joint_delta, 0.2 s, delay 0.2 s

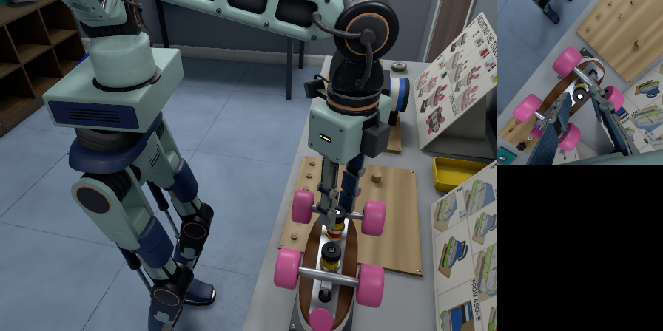R joints -108 -61 -111 87 -58 74 42, 501 -300 252, 0 0 -100, 61 79 0, 36. Torso joints 438. Base. Camera 462 -741 684, -17 76 -63, 98 18 -4

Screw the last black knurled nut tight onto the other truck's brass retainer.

R515454558498443545039500 B500500500
